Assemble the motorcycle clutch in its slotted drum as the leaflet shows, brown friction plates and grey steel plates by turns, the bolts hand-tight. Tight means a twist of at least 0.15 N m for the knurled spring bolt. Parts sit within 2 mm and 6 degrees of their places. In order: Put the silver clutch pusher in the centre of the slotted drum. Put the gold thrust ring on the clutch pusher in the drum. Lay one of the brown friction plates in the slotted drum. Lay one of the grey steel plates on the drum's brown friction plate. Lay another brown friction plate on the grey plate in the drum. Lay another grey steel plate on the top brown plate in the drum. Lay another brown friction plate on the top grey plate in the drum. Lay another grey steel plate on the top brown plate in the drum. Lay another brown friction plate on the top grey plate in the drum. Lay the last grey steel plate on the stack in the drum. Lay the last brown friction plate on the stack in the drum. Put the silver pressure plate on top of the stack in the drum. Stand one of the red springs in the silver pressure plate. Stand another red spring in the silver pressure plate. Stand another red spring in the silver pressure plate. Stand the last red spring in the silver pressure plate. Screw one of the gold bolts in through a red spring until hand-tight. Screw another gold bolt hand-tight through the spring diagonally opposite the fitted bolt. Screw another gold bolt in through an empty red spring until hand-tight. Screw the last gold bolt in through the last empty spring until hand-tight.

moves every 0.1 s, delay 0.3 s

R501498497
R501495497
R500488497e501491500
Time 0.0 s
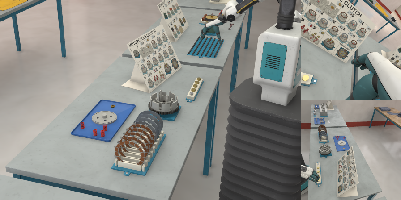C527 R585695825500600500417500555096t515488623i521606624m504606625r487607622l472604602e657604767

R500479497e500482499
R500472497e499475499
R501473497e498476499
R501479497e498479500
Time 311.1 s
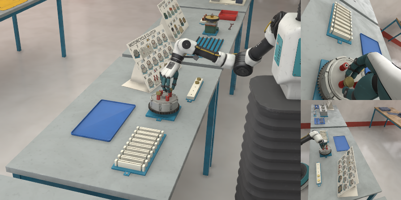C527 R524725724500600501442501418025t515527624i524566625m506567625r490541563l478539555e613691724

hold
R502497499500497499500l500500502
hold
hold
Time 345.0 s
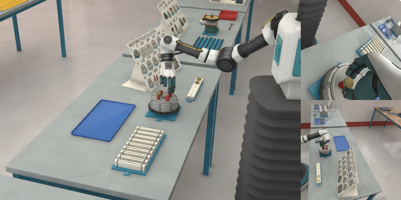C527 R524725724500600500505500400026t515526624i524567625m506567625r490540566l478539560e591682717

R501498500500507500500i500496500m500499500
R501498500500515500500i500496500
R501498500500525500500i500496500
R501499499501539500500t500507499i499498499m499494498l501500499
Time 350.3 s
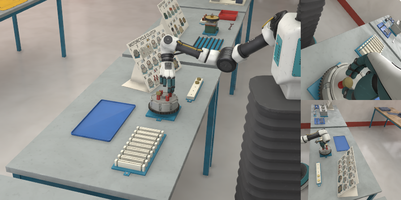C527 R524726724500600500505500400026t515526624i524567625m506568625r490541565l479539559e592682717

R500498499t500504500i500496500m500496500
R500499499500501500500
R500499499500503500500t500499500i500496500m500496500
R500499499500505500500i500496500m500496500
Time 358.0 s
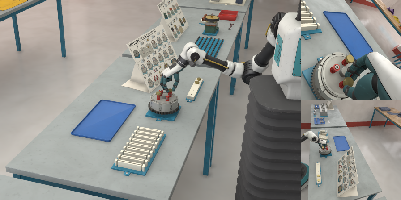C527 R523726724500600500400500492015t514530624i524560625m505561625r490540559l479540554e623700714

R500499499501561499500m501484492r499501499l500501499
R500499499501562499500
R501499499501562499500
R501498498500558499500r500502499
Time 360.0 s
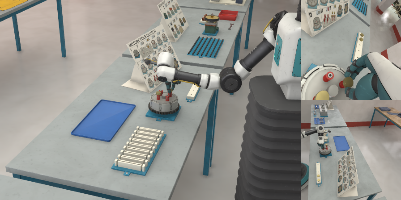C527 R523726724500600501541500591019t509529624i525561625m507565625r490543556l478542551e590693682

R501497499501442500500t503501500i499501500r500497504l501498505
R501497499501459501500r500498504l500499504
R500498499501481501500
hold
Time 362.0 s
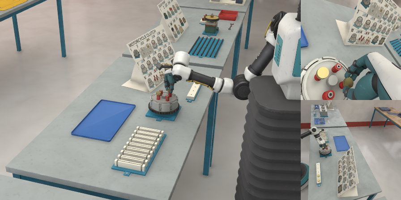C527 R523726724500600500473500596017t514529624i524559625m506562625r490540563l479539557e605702683

R502498499501520500500t510532487i497486494m499484492l500500498
R502498499500520500500i497487495r500501497l500501498
R503498499500520500500t513531487l500501498
R503498500500520500500t514531487m498482492l500501498
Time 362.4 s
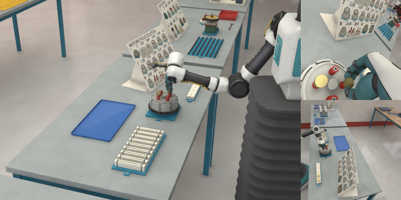C527 R523726724500600500498500600015t510529624i524557625m507562625r490540560l479539555e599699682

R503498499500517500500
Rt516531487m497482491r499501499l500501499
hold
Rt518531487i496487494r499501499l500501499
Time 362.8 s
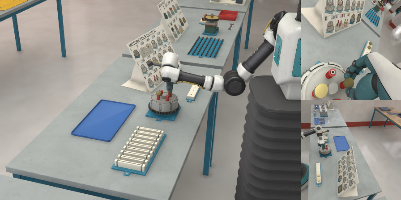C527 R523726724500600501524500597014t508530623i525556625m508563625r491541557l479540552e594695681

hold
Rt514526491i496489495m500486494r500501499
Rt506510498i498496499m501495498r500501500
Rt499499500i500501500m500501500r500500501
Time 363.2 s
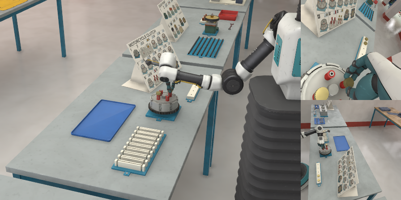C527 R523726724499600501532500595014t508531623i525557625m505562625r490542556l478541551e592694682

Rt500497500i501503500m500503500r500499501l500500501
R501498499t500496500i501504500m499505500
Rt504486500i502518500m500516500r500500502l501498503
Rt506487500i499519500m501512500r500499506l500499503
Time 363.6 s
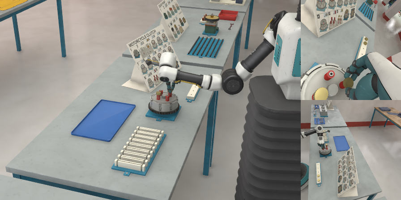C527 R523726725500600501532500595017t507528624i525559625m505562625r490542556l478542551e592694682

Rt506492500i498513500l501498505
Rm501502500r500499503
Rt502501501m501501500r500500502l500500503
Rt501501501r500500502l500500502
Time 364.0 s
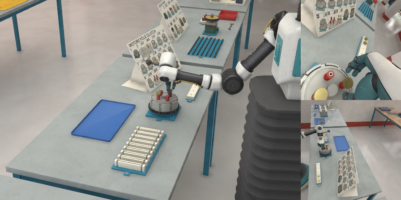C527 R523726725500600500532500595045t512516624i526576625m505576625r490541560l478540554e592694682

hold
R501497499r500500502l500500501
R501488499r500500502l501500501
R501479499500499500500
R503478502500495501500
R505484506501490502500i499500500
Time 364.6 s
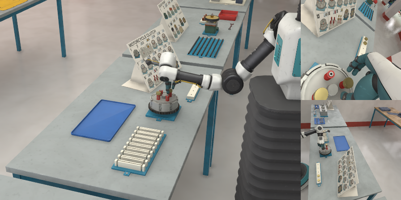C527 R523726725500600500532500595045t515517624i524577625m506577625r490540564l478540558e592694682

R512489518503485507500
R520490532505481512500
R529490547507481517500
R534492555508482520500
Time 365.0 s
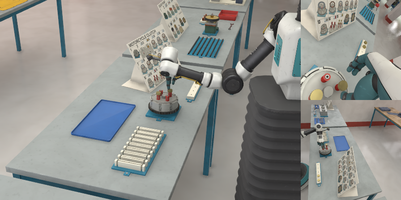C527 R524719726498600500526500597045t515517624i524577625m506577625r490540566l479540559e593695683

R535496557507485518500
R534500554505488513500
R533505553503491506500
R534510553501493499500
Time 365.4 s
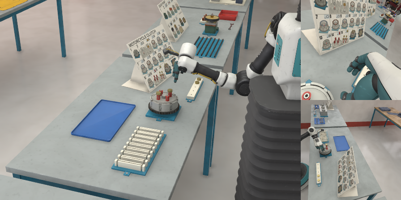C527 R532716743477597506502495600045t515517624i523577625m506577625r490540566l479540559e615703699

R534516553500496493500
R533520553499498488500
R532524553498498484500
R532525552497496481500
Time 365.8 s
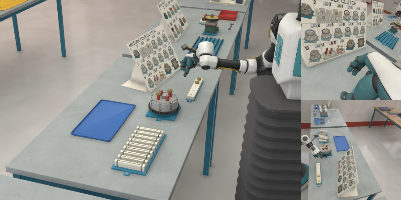C527 R545719765467594506489490599045t515517624i523577625m506577625r490540566l479540559e644691731

R529525545498491483500
R523524535499486486500
R515518522500485491500
R508512511500486495500
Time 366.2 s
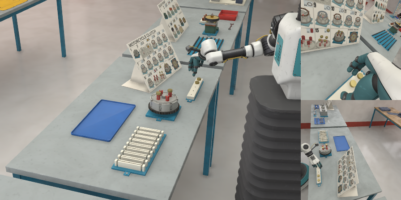C527 R559729785486599502483495598045t515517624i523577625m506577625r490540566l479540559e650673748

R503505503501490498500
hold
hold
R500498499
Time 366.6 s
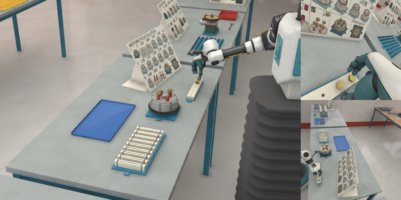C527 R566737796499600499464500593045t515517624i523577625m506577625r490540566l479540559e651668750

hold
R500501499t500505500i500496500m500496500
R500508500
R499516500t500505500i500496500m500496500
R499520500499501500500t500505500i500496500m500496500
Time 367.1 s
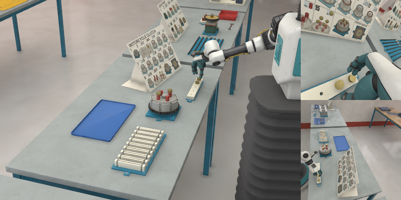C527 R566737796500600500461500592045t515517624i523577625m506577625r490540566l479540559e652667751

R499519499t500504500i500496500m500496500
R500516499t500504500i500496500m500496500
R500512499t500505500i500496500m500496500
R500506499t500505500i500496500m500496500
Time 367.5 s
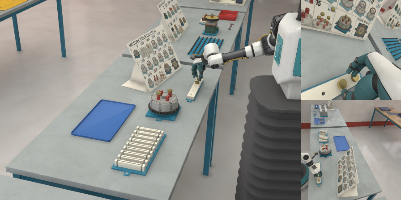C527 R566743797500600500461500592035t515522625i523572625m506572625r490540566l479540559e650675746

Rt500505500i500496500m500496500
Rt501506499i500496500m500496500
Ri500496500m500496500
Rt500501499i500496500m500496500
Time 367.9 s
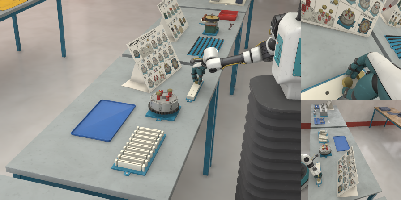C527 R566748797500600499461501592026t514527625i523567625m506567625r490540566l479540559e648680743

R500499499i500501500m500495500
Rt501506498i500498499m500499499
Rt501515496i499495498m500497498r500500497l500500498
Rt502519495i499492498m500495497
Rt501516496r500500497l500500497
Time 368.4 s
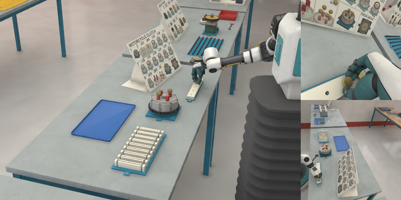C527 R566748797500600499461500592020t515527624i523564625m506562625r490540566l479540559e648680743

Rr500500497
R500491499500499500500t502516495i499491497m500493497r500500497l501501498
R500482499l501501498
R498478499500495500500t502517495m499492497r500500497l501501498
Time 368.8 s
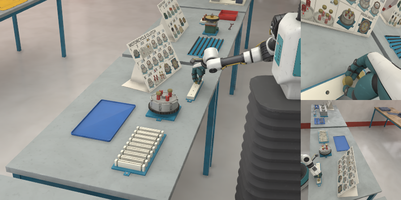C527 R566748797500600499461500592017t515531624i524564625m506563625r490540563l479540556e649680743

R497482496500489500500l500500498
R492483491500482501500r500501497l500500498
R486481484499476502500
R477479476498471503500r500501498l500501498
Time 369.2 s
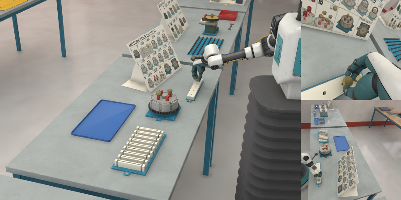C527 R566743797500600499457500590017t515531624i524563625m506563625r490540560l479541554e651675746

R470478469497469503500
R464478463496468504500
R460477458496468505500r499501499
R458478455496468505500
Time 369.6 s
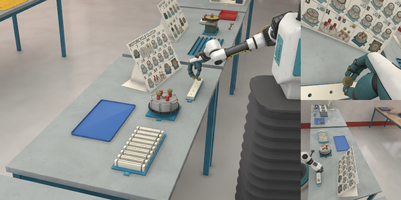C527 R559736790498600498430500571017t515531624i524563625m506563625r490541557l479541552e653663753

R460479452497468504500
R463480449498467503500
R466481447500467503500
R470481445501466502500
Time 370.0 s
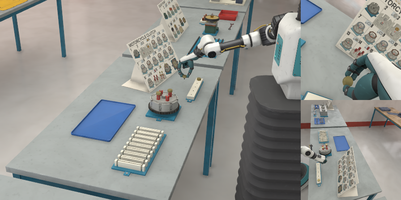C527 R544728773494599491406498535017t515531624i524563625m506563625r490542556l478542551e648663753

R474481443503467501500
R478482441504467501500
R482484441505467501500t502515496i498492498m500493498r500501499
R485486442505467500500t501511497i499494498m500495498
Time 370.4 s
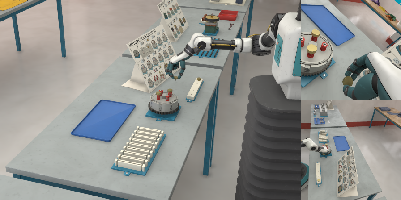C527 R531721753496599488400495491017t515531624i524563625m506563625r490542556l478542551e637674747

R487489445505467500500t501512497
R489494452505468500500t501514496i499492498m500494497
R491500458504468501500t502516495m500493497
R494505467503469501500t502517494i498491497
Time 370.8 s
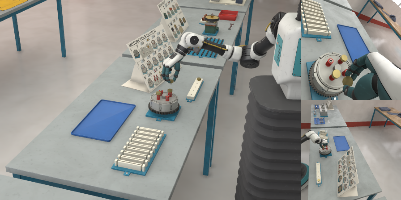C527 R524716730499600494414497449017t515531624i524563625m506563625r490543556l478542551e623685735

R496510476502471500500m500492497
R498511485501476500500
R499511492501482500500t502516495m500493497
R500507497500489500500t501515496i499492498
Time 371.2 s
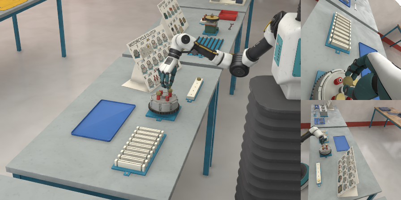C527 R521717715500600499443499418017t515531624i524563625m506563625r490543556l478542551e608690721

hold
hold
hold
hold
